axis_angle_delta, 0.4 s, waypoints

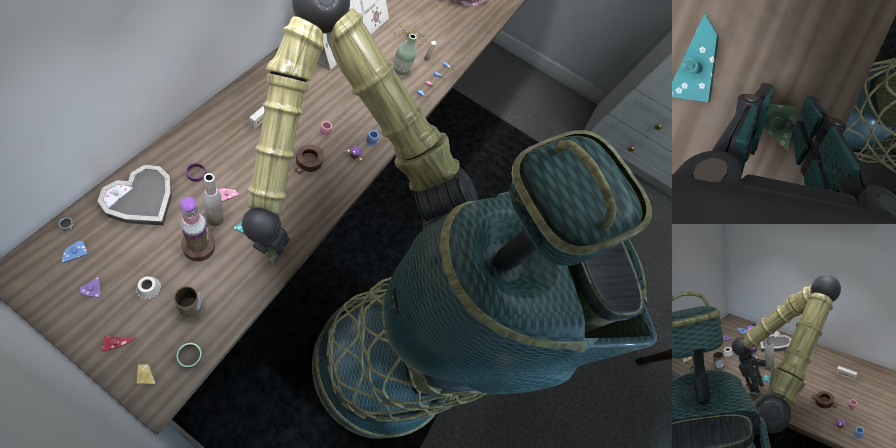R 474 -226 43, -18 -25 -95, -83 56 1, 33. Base. Camera 538 294 1154, -19 -45 -87, -98 8 17

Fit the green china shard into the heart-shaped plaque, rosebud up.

position: 0.0 0.0 -0.7; rotation: 0.84 -0.50 0.18 0.4; gripper: 2.7
base: 0.0 0.0 0.0
